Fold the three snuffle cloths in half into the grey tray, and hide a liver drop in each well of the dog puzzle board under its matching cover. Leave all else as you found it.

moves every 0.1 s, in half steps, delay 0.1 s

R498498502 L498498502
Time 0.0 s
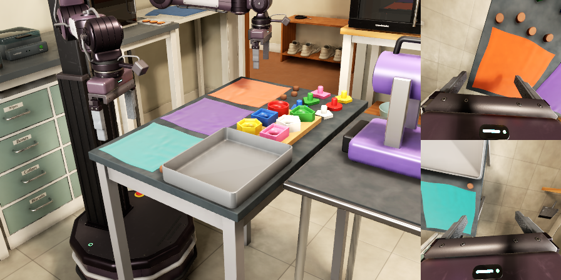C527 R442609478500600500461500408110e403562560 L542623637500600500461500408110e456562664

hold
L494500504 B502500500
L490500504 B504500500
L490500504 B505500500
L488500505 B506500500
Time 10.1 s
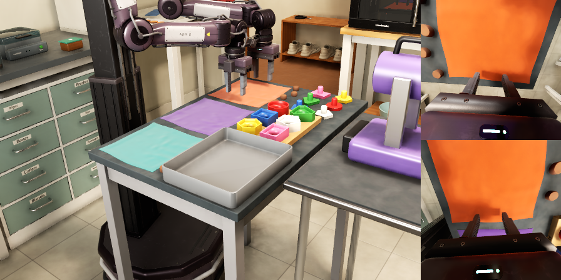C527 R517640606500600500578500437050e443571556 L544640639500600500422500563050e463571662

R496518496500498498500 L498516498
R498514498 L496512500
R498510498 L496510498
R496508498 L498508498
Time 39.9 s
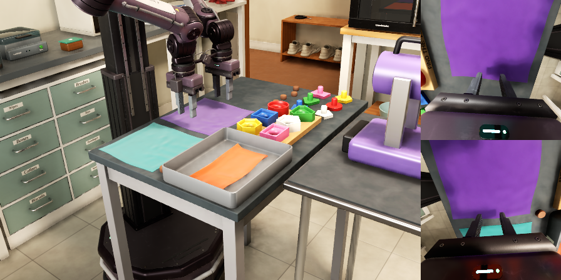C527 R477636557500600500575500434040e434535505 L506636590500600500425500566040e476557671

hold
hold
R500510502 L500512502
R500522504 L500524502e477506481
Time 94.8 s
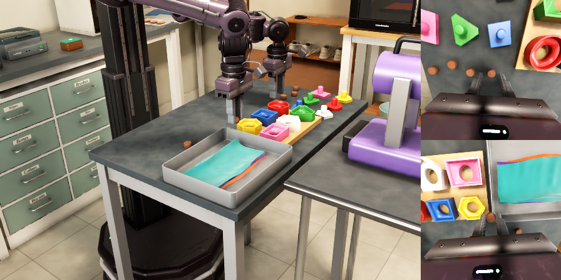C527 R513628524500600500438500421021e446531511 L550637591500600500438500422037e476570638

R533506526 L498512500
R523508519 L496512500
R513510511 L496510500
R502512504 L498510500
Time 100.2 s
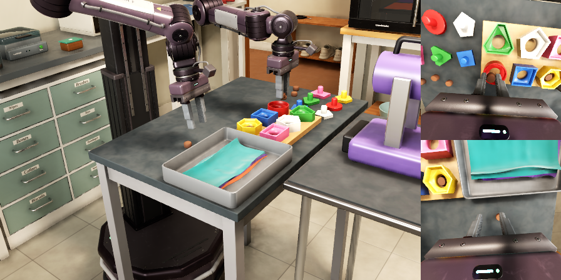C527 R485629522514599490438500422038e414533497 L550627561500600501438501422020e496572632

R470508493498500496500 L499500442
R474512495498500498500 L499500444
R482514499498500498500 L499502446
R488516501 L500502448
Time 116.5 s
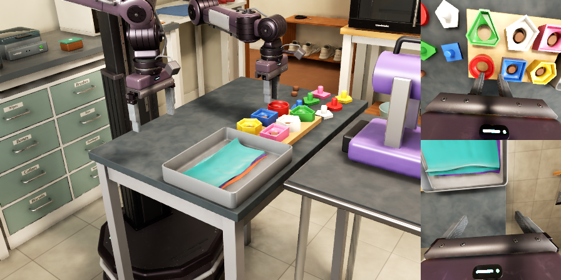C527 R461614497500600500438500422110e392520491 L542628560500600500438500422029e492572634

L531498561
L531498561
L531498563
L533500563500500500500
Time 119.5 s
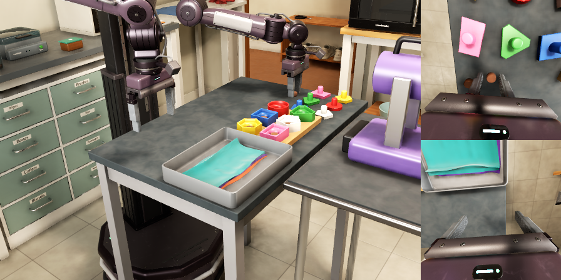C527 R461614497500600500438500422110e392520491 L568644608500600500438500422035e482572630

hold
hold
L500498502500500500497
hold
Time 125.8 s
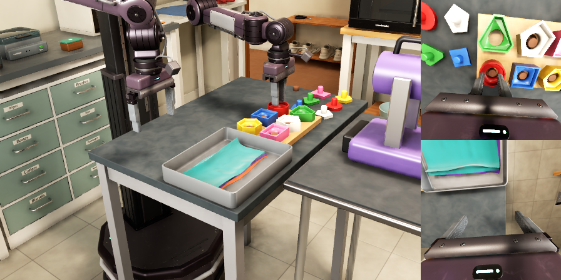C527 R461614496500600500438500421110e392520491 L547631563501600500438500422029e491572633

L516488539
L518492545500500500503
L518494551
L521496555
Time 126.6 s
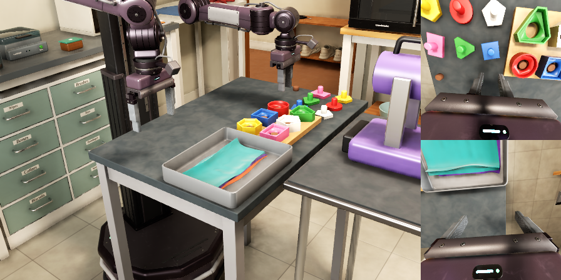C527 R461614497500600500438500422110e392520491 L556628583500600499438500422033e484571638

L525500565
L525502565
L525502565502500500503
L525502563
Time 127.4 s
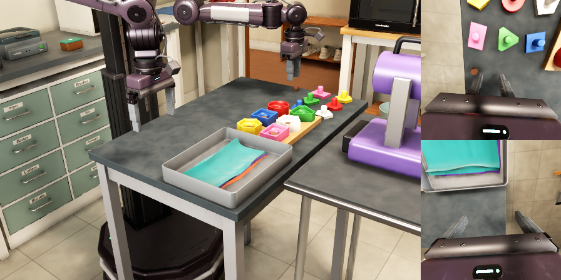C527 R461614497500600500438500421110e392520491 L567629610500600500438500422036e480571633

L516510541
L512514535
L509518524
L505522514500500500500
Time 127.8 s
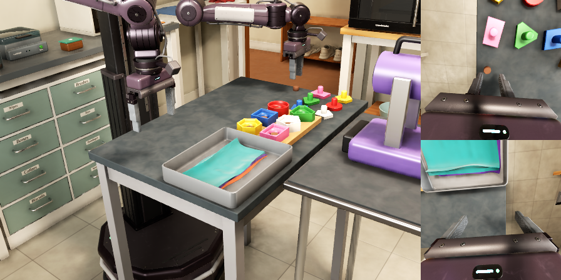C527 R461614497500600500438500421110e392520491 L571632619500600500438500422036e482571631

L500526508
L500526504
L500526502
L500524502
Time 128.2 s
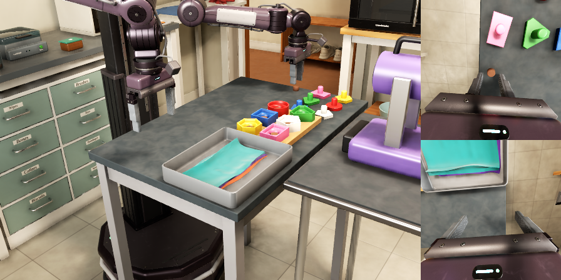C527 R461614497500600500438500421110e392520491 L572637621500600500438500422036e483572629

L498520500
L498518500
L498514502
L500508502
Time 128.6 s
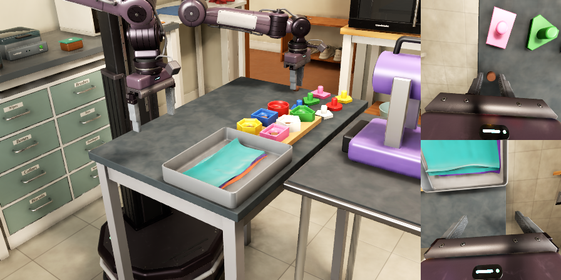C527 R461614497500600500438500422110e392520491 L572643621500600500438500422036e483572629

hold
L498500502
L498500502
hold
L498500500500500500497
L498498500500500500496
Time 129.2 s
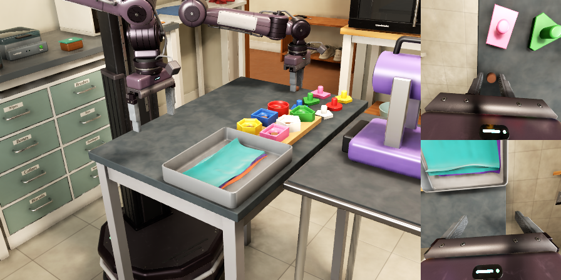C527 R461614497500600500438500422110e392520491 L572644621500600500438500422036e484572629

L498498502
hold
hold
L500500502500500500497
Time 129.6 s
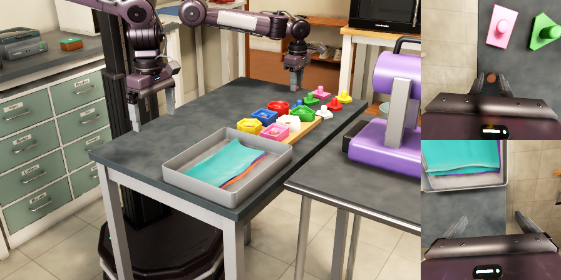C527 R461614497500600500438500422110e392520491 L572644621500600500438500422032e483572629

hold
L500498500500500500497
L498498500
L498500502500500500497
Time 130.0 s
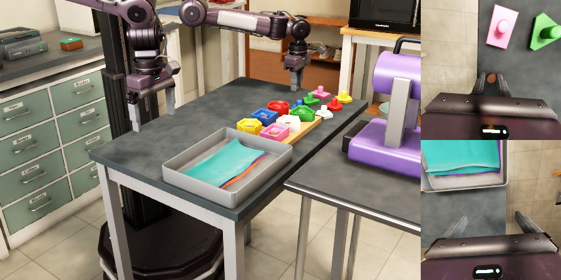C527 R461614497500600500438500421110e392520491 L572644621500600500438500422026e484572629

hold
L500498502500500500497
hold
hold
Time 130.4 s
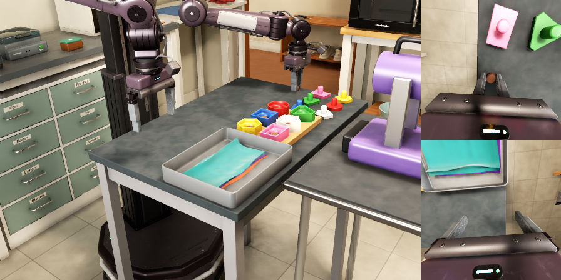C527 R461614497500600500438500421110e392520491 L572644621499600500438500422021e484572629

hold
hold
L498484502
L498470502
L498464500
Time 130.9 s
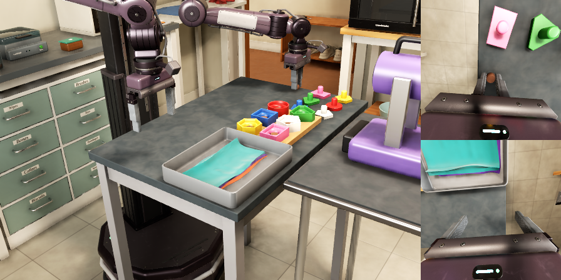C527 R461614497500600500438500422110e392520491 L572641621500600500438500422021e483572629

L498466500
L498468502
L500472500
L500476496
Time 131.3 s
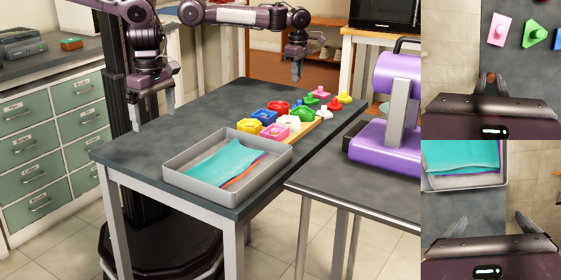C527 R461614497500600500438500422110e392520491 L572634621500600500438500422021e482572630

L498478490
L495480478
L494484466
L494488454
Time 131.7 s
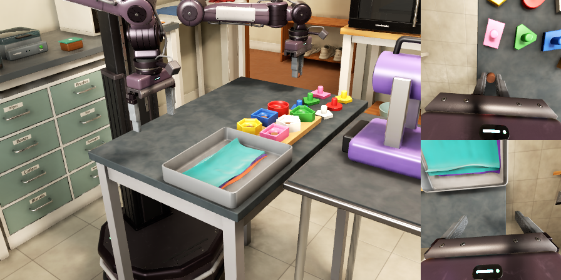C527 R461614497500600500438500422110e392520491 L571630617499600500438500422021e482572631

L494490448
L491490442
L491492436498500500500
L491494432
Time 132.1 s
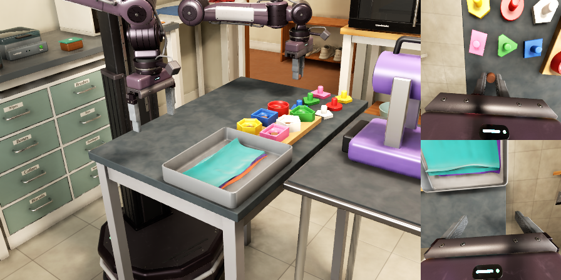C527 R461614497500600500438500421110e392520491 L570628605500600500438500422021e484572633

L491494428
L491494426
L490496424
L490498424
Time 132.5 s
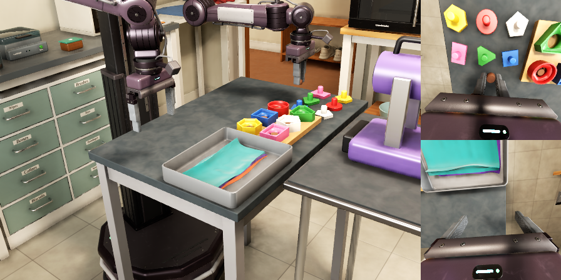C527 R461614497500600500438500421110e392520491 L568627589499600500438500422021e488572633

L490498424
L491500426
L491502428500500498500
L491502430
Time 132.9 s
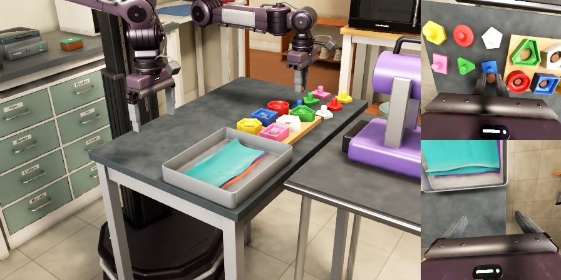C527 R461614497500600500438500422110e392520491 L566627571500600500438500422021e495572629

L491502436
L493502442498500500500
L493504446
L492506452
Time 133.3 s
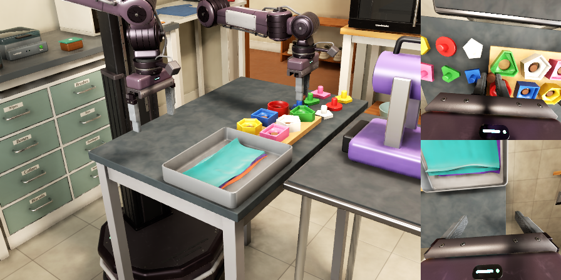C527 R461614497500600500438500422110e392520491 L564628557500600500438500422021e500572623

L494506462
L497508474
L497510484
L498512494
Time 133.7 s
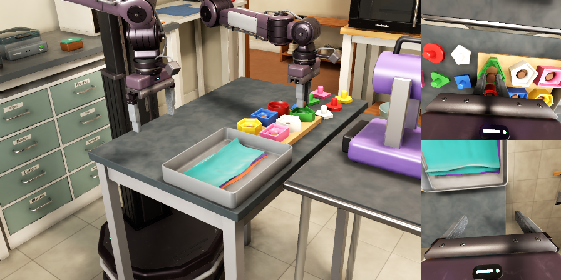C527 R461614496500600500438500422110e392520491 L563630549500600500438500422021e503571617

L498510500
L498508504
L498508504
L500506502
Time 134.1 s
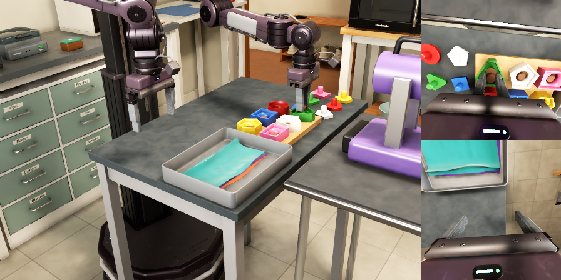C527 R461614497500600500438500422110e392520491 L563632549500600500438500422021e503571616

hold
hold
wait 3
L500496502
hold
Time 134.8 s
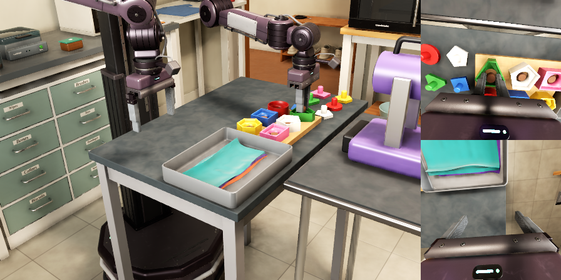C527 R461614497500600500438500422110e392520491 L563633549500600500438500422021e503570616

hold
hold
L498498504500500500508
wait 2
L500500502
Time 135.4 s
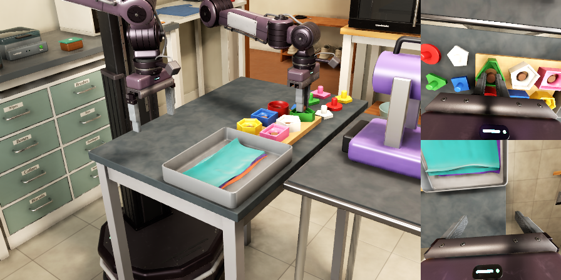C527 R461614497500600500438500421110e392520491 L563633549500600500438500422021e503571616

hold
hold
hold
hold
L500488506500498500500
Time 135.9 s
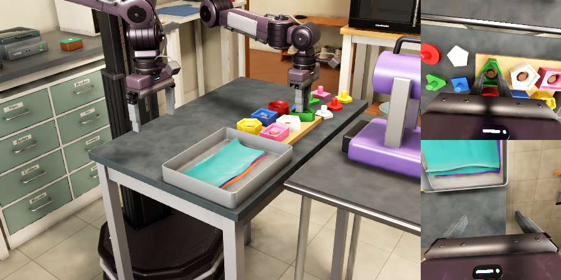C527 R461614497500600500438500422110e392520491 L563633549500600500438500422029e503570616

L503480512
L509480522500494500500
L513484529500492500500
L516488537500490500500
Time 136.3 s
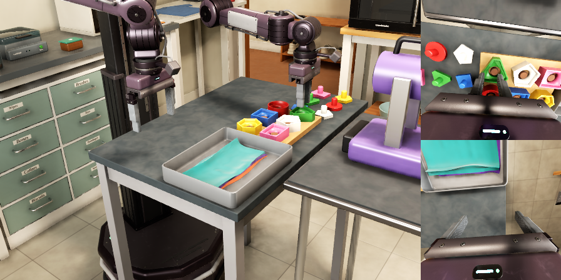C527 R461614497500600500438500421110e392520491 L565629552500600500441500420029e503571618

L518492545500488500503
L522494549500488500500
L523496553500488500505
L525496555500486500500
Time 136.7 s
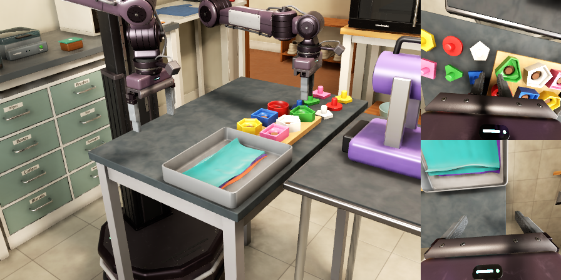C527 R461614497500600500438500422110e392520491 L569628561500600500448500415029e502571621

L527496557500484500506
L527498559500484500500
L527498561500484500500
L527498563500484500500
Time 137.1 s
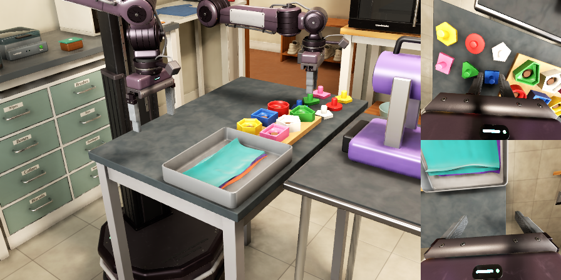C527 R461614497500600500438500422110e392520491 L575627574500600500458500409035e501572624

L527500563500484500504
L525502561500484500500
L525504557500484500500
L525504555502484500500
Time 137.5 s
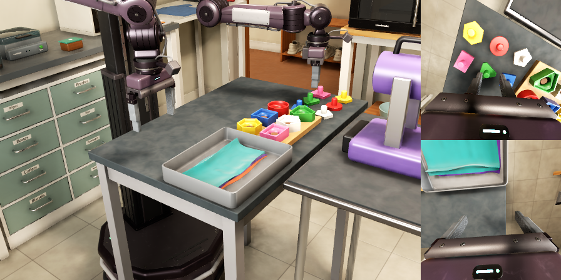C527 R461614497500600500438500422110e392520491 L581628587500600499470499405039e500572626

L525504553502486500500
L522506549500488500500
L518508543500488500500
L516512537500490498500
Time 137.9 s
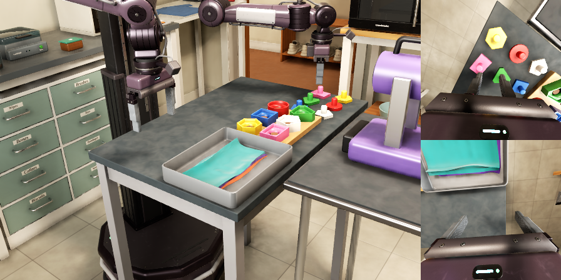C527 R461614497500600500438500422110e392520491 L587629598500600500480500402039e501572626

L514514533500492498500
L507520522500494500500
L505524514500496500500
L502526506
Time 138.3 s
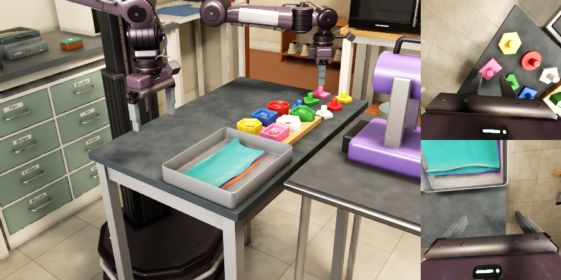C527 R461614497500600500438500421110e392520491 L589633604500600500486500401039e502572626

L500526502
L498524502
L498520502
L498514500
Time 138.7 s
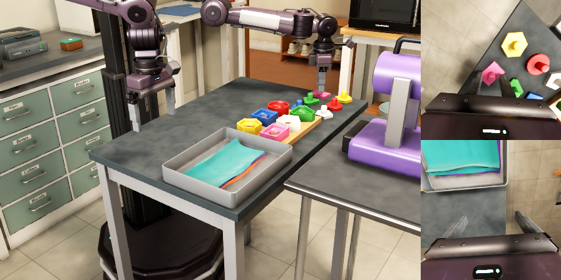C527 R461614497500600500438500422110e392520491 L590639605500600500486500401039e503571624

L498508500
hold
hold
hold
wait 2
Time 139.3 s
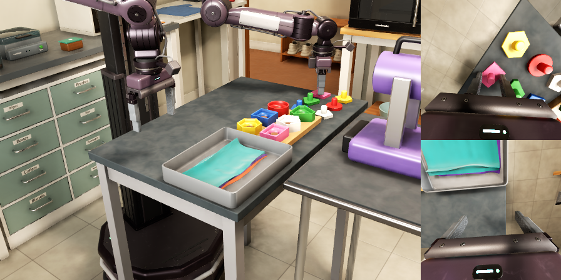C527 R461614497500600500438500422110e392520491 L590641604500600500486500401039e503571623

hold
hold
L498500500500500500497
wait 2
L500498502500500500497
hold
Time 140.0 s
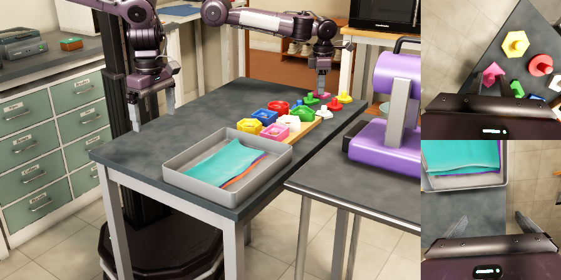C527 R461614497500600500438500422110e392520491 L590641604500600500486500401032e503571623

L498498500500500500497
L498498500
L498498502500500500497
hold
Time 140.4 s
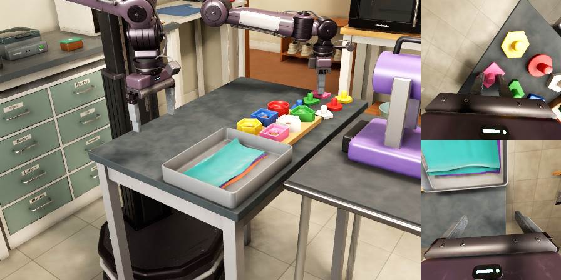C527 R461614497500600500438500421110e392520491 L590641604500600500486500401026e503571623

L498498502500500500497
hold
L500500500500500498497
hold
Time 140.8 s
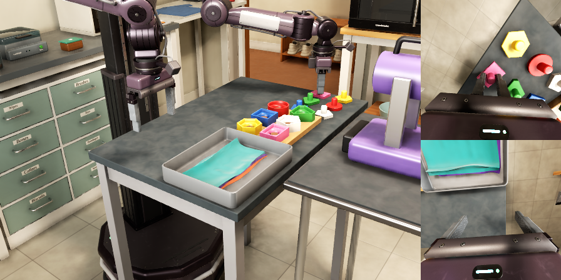C527 R461614497500600500438500422110e392520491 L590641604500600500486500401020e503571624

L498498502500500500497
L498498502
L498498502500500500497
hold
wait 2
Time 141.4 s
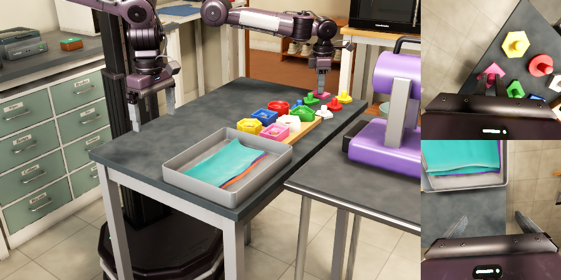C527 R461614497500600500438500422110e392520491 L590641604500600500486500401017e503571624

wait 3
Le502500508
hold
Le505500514
hold
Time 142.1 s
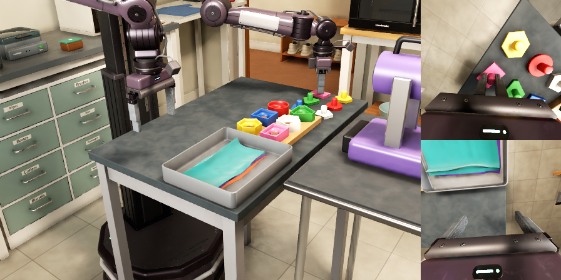C527 R461614497500600500438500422110e392520491 L590641604500600500486500401017e503572625

Le507500512
L498488500
L498474502
L498466500
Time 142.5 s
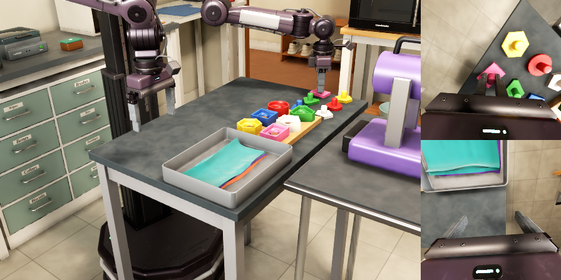C527 R461614497500600500438500422110e392520491 L590639604500600500486500401017e503572628

L498464500
L498466500
L498470502
L496474498
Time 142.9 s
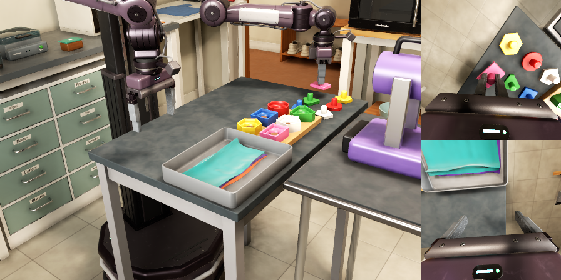C527 R461614497500600500438500422110e392520491 L590632604500600500486500401017e502572627

L494476492500504500500
L489480484500508500500
L485484475500512500500
L478488467500516500500
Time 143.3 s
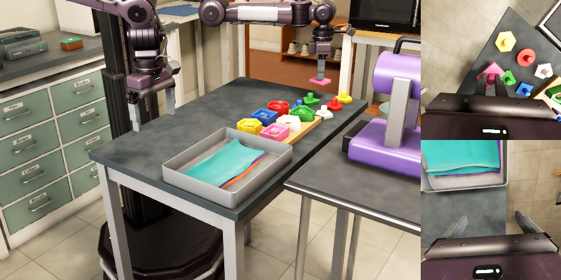C527 R461614497500600500438500421110e392520491 L588627602500600500482500402017e501572627

L476490463500518500500
L474492457500520500500
L470494453498522500500
L468494449498524500500
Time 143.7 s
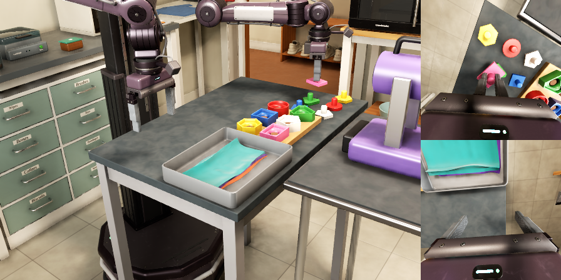C527 R461614497500600500438500421110e392520491 L583626592500600500468500405017e499572627

L465494446500526500500
L463494442500528500500
L463494440500528502500
L461496438500528502500
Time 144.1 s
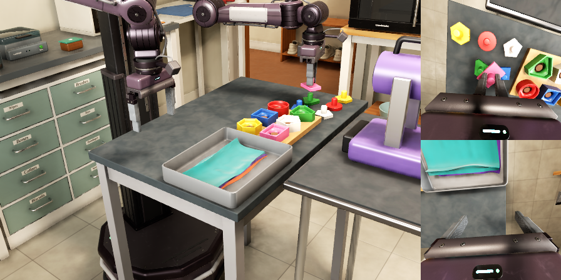C527 R461614497500600500438500421110e392520491 L575625580500600500449500414017e497572626

L461496436500530500500e505498482
L461496436498532500500e507498478
L461496434498532500500e509498478
L459498432498530500500e513498477
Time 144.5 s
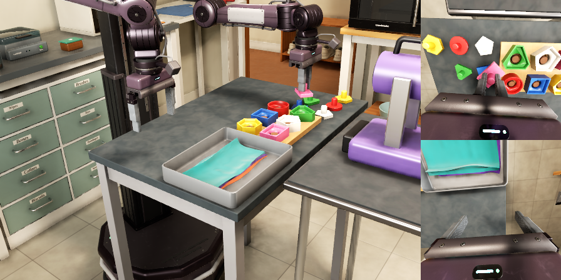C527 R461614497500600500438500421110e392520491 L566624565500600500430500428017e497572623

L459500434500530500500
L459500434500532500500
L459500436498532500500
L461498436498530502500
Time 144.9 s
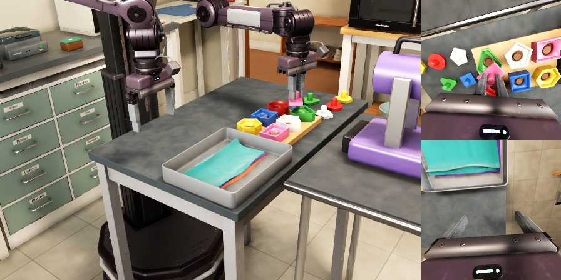C527 R461614497500600500438500422110e392520491 L557624550500600500415500447017e500571619

L461500438500528502500
L463500440500528500500
L465500444498528500500
L467500447498526500500
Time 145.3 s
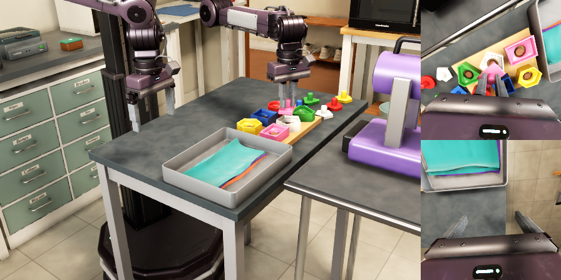C527 R461614496500600500438500422110e392520491 L549625536500600500406500467017e503570613

L470502449500524500500
L472502455500522500500
L474500459498520500500
L478502465498516500500
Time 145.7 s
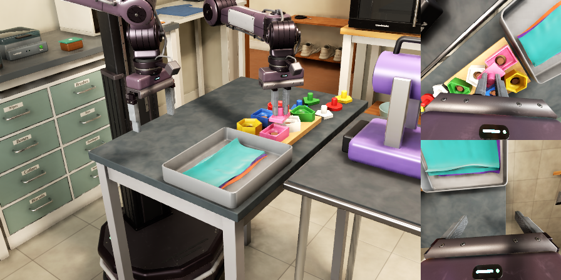C527 R461614496500600500438500422110e392520491 L542625525500600500401500485017e505568606

L481506469500514500500
L485508479500512500500
L491508486498508500500
L494508496
